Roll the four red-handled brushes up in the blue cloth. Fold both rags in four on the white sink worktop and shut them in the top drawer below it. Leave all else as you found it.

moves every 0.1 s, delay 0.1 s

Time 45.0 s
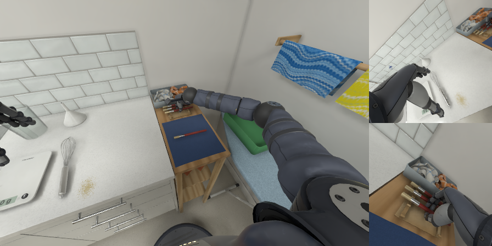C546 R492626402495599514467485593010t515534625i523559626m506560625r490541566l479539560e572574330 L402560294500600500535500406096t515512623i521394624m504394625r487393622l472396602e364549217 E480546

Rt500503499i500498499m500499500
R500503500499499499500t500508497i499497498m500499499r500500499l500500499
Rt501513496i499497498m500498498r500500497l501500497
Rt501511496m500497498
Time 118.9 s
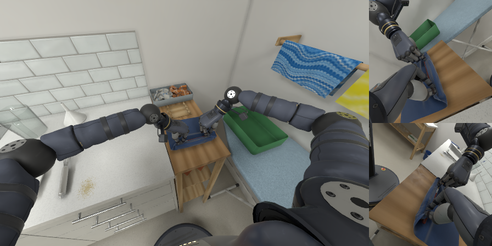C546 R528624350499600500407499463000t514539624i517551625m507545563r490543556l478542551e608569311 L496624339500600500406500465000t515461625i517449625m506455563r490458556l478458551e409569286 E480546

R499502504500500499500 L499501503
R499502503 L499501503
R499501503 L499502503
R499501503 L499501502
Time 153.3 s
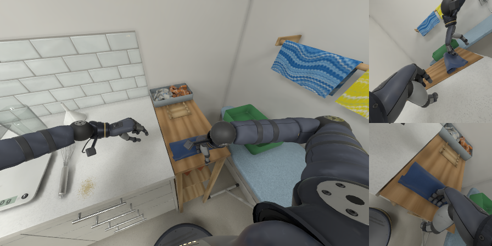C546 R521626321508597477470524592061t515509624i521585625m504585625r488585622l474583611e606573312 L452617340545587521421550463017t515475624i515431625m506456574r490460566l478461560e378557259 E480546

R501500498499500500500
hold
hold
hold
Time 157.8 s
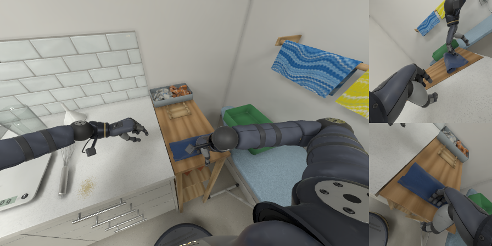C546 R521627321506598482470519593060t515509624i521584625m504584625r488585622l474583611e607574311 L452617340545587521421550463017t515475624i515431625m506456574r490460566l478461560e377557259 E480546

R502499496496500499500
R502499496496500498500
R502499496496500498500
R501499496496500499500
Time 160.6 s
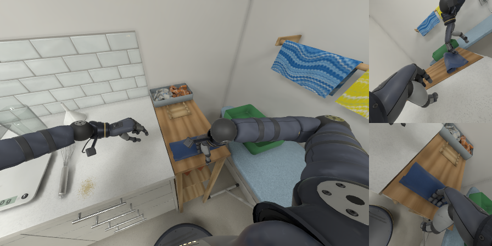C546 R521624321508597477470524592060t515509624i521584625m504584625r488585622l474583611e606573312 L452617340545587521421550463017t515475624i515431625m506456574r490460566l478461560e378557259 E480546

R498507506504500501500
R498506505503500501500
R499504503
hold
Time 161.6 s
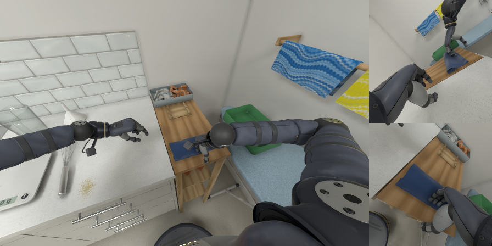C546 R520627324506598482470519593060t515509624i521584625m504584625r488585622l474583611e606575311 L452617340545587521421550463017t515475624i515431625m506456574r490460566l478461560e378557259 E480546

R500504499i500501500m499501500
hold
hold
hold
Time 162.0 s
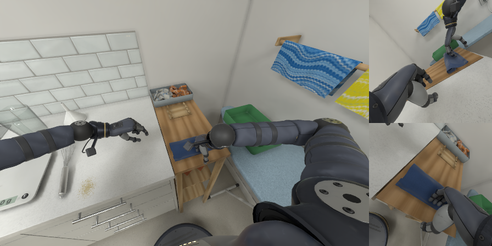C546 R520627324505598483470518594059t515509624i520584625m504584625r488585622l474583611e606575311 L452617341545587521421550463017t515475624i515431625m506456574r490460566l478461560e378557260 E480546

R501502498498500499500i501502501m500501501
R503501495496500499500
R503501493495499498500m500501501
R503502493495499498500
R502502494496500498500
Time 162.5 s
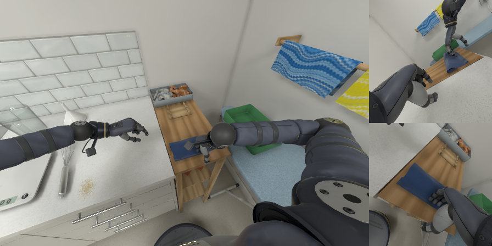C546 R520627322506598480470521593062t515509624i521586626m504585626r488585622l474583611e606575311 L452617340545587521421550463017t515475624i515431625m506456574r490460566l478461560e378557260 E480546

R503502494496500499500i500498500
R503503493495500499500m500499500
R503502493495500498500m500499499
R502502494496500498500i500498499
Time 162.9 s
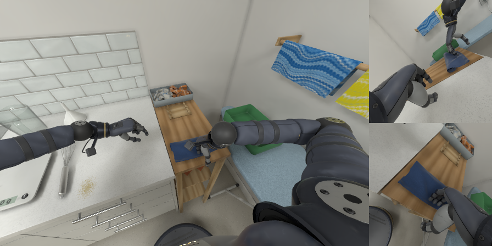C546 R521627320508597476470525592061t515509624i521586626m504585626r488585622l474583611e607574311 L452617340545587521421550463017t515475624i515431625m506456574r490460566l478461560e378557260 E480546

R502502494496500498500
R502501494495500499500
R502500494496500499500
R502501494496500499500i500500501
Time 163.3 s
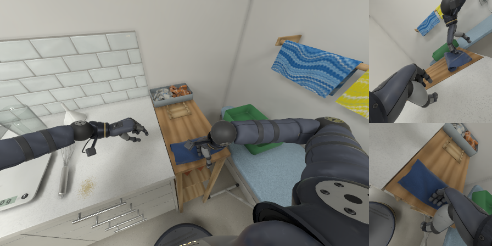C546 R522626318509595470471531590060t515509624i521584625m504584625r488585622l473583611e606574311 L452617340545587521421550463017t515475624i515431625m506456574r490460566l478461560e378557259 E480546

R502501494496500499500
R502501494496500498500
R503501494496500498500
R503501494496500499500
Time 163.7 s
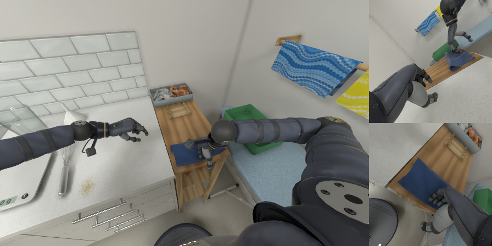C546 R523626316511594467471535589060t515509624i521584625m504584625r488585622l473583611e606574311 L452617341545587521421550463017t515475624i515431625m506456574r490460566l478461560e378557260 E480546

R503501495496500499500
R502501495496500498500
R502500495496500498500i500501500
R502500494i500502500
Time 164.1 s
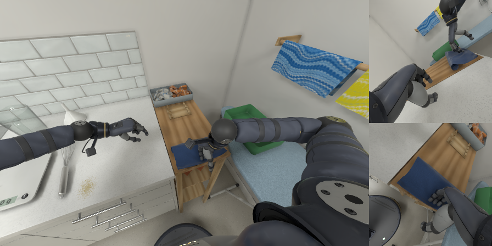C546 R524626314512592463472539588059t515509624i521583625m504584625r488585622l473584611e606573311 L452617340545587521421550463017t515475624i515431625m506456574r490460566l478461560e377557260 E480546

R502500495497500499500
R502500496497500499500
hold
hold
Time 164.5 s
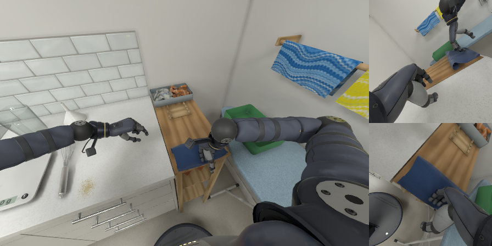C546 R524625312513590459472543586060t515509624i521584625m504584625r488585622l473584611e606573311 L452617340545587521421550463017t515475624i515431625m506456574r490460566l478461560e378557260 E480546

hold
R500501499
hold
hold
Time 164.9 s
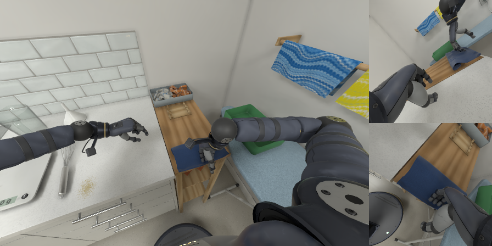C546 R524625312513590459472543586060t515509624i521584625m504584625r488585622l473584611e606573311 L452617340545587521421550463017t515475624i515431625m506456574r490460566l478461560e378557259 E480546

Ri501501500
R500500500500500500500
R500494501
R499485502
R499480503i499500500
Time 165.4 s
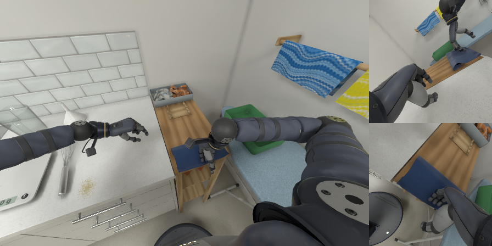C546 R524624312513590459472543586060t515509624i522585625m504584625r488585622l473584611e606573312 L452617340545587521421550463017t515475624i515431625m506456574r490460566l478461560e378557259 E480546

R498479504
R497482506504500501500
R495486508509500503500
R495490509512499504500
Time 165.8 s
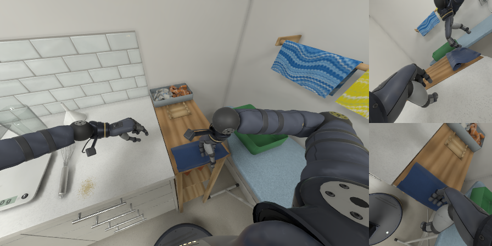C546 R523616314512591461472541587060t515509624i521585625m504584625r488585622l473584611e605570313 L452617340545587521421550463017t515475624i515431625m506456574r490460566l478461560e378557259 E480546

R494493511512500504500
R495496510509500503500
R496498507505500501500
hold
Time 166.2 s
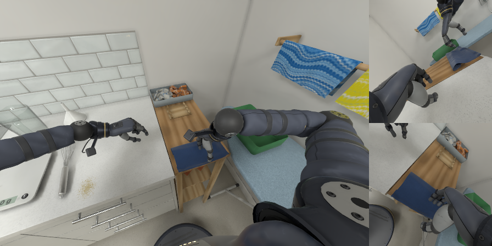C546 R521613319508597477470524592060t515509624i521585625m504584625r488585622l473584611e605570314 L452617340545587521421550463017t515475624i515431625m506456574r490460566l478461560e378557260 E480546

hold
hold
Rt501501500i500501500
Rt521512501i501511499m500507502r500502500
Rt547535491i502526494m500520502r499512500l498507498
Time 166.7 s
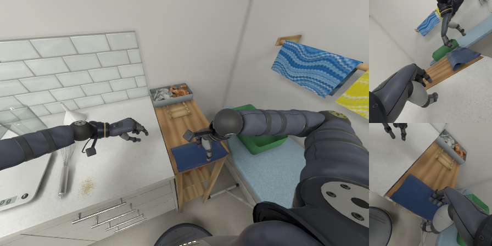C546 R520613319508597478470523593060t516510625i521586625m504585625r488585622l473584611e605570314 L452617340545587521421550463017t515475624i515431625m506456574r490460566l478461560e377557260 E480546

Rt552557474i505546480m500545494r497532495l493520492
Rt529570458i505542477m501558477r496547483l489531482
Rt496561458i503528481m501538481r496538482l489531477
Rt483537475i501512489m500514489r498521486
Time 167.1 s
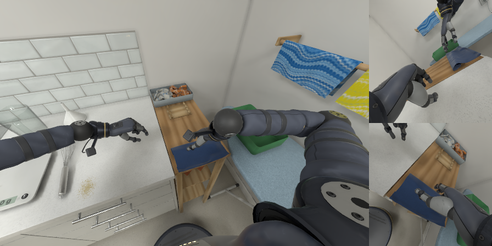C546 R521613319508597478470523592046t576578591i526636605m504641613r484627612l465607600e605570314 L452617340545587521421550463017t515475624i515431625m506456574r490460566l478461560e378557259 E480546

Rt489514490i500505495m500508492r499509492l496512488
Rt492505499i500500499m500506494r499506494l499505495
R500500501501500501500t495502500i500500499
R498500507504500502500i500501498m500501499r500503497l500502497
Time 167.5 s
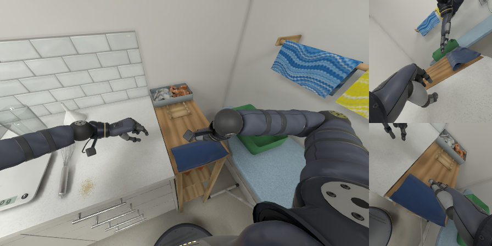C546 R520613319508597478470523593030t558602575i526642599m504652603r482643599l460622586e605570314 L452617340545587521421550463017t515475624i515431625m506456574r490460566l478461560e378557259 E480546

R496500512507499503500t498501499l500501498
R495500515509499503500
R495501516510499503500
R494502516512499504500
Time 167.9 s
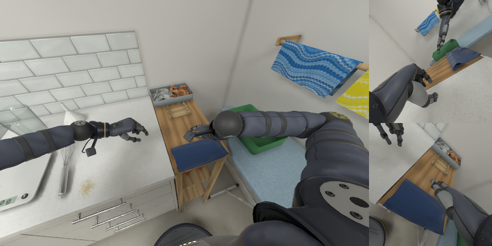C546 R519613325504599489468512594029t555604574i526643597m504653602r483644598l461621588e605570313 L452617340545587521421550463017t515475624i515431625m506456574r490460566l478461560e378557259 E480546

R495504515512500504500
R497505510509500503500
R498504504
R499502501501500501500
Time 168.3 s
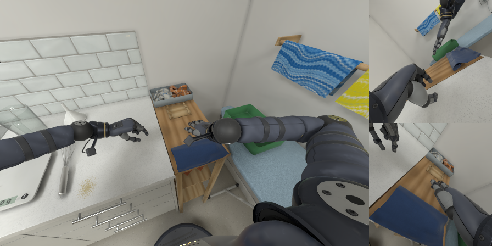C546 R517614331499600503468497595029t555604574i526643597m504653602r483645597l461621588e606573312 L452617340545587521421550463017t515475624i515431625m506456574r490460566l478461560e378557259 E480546

R500500500
hold
hold
hold
R500501500e500496500 L500501500
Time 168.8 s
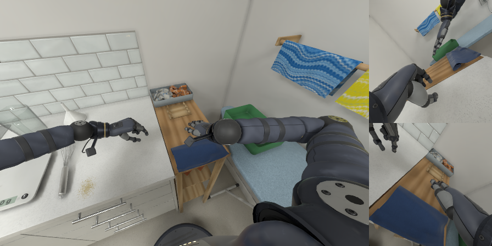C546 R517615331498600503468496595029t555604574i526643597m504653602r483645597l461621588e607573311 L452617340545587521421550463017t515475624i515431625m506456574r490460566l478461560e378557259 E480546

Re500493500 Le501499501
Re500492499 Le502497501
Re500492497 Le502496502
Re500490497 Le503495502
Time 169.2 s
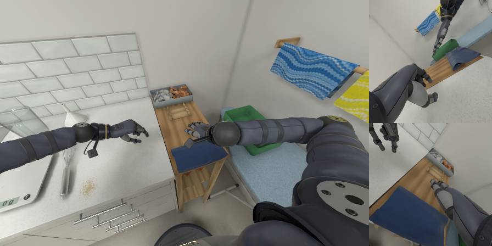C546 R517619331498600503468497595029t555604574i526643597m504653602r483645597l461621588e607574311 L452621341545587521421550463017t515475624i515431625m506456574r490460566l478461560e378560260 E480546

Re500489497 Le503495502
Re500489497 Le503494502
Re500489497 Le503494502
Re499489497 Le504495502
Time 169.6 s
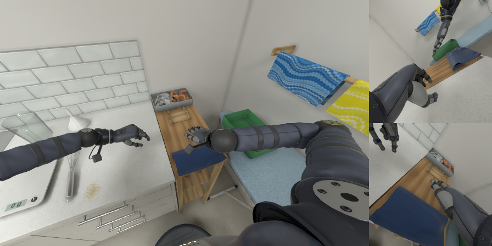C546 R517626331498600503468497595029t555604574i526643597m504653602r483645597l461621588e607577310 L452628340545587521421550463017t515475624i515431625m506456574r490460566l478461560e379564261 E480546

Re499490498 L500499500e503495501
R500499500e499492499 Le502496501
Re500496499
hold
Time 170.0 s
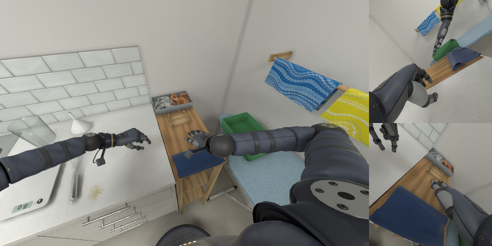C546 R517632331499600503468497595029t555604574i526643597m504653602r483645597l461621587e607579309 L452634341545587521421550463017t515475624i515431625m506456574r490460566l478461560e380568261 E480546

hold
R500505499504500501500
R500511499508500502500
R500516498511500503500
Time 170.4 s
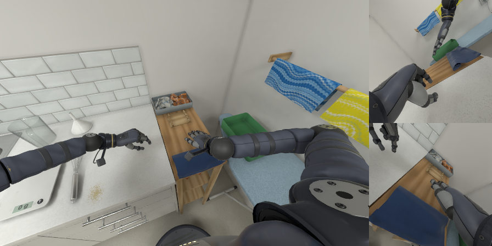C546 R517634331497600509468491594029t555604574i526643597m504653602r483645597l461621587e607580308 L452634340545587521421550463017t515475624i515431625m506456574r490460566l478461560e380568261 E480546

R500519498512500504500
R501523496514500505500
R502526493515500505500
R504527489514500505500
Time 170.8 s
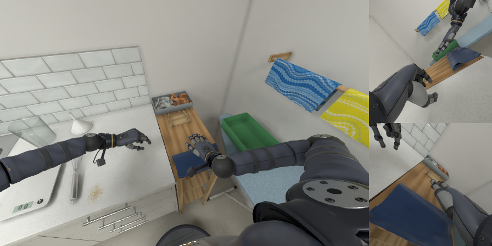C546 R517642331491596526469473591029t555604574i526643597m504653602r483645597l461622587e608585304 L452634340545587521421550463017t515475624i515431625m506456574r490460566l478461560e380568261 E480546

R504526487513500504500
R504523488511500504500e498515489
R504519490509500503500e497512492
R502511494505500502500
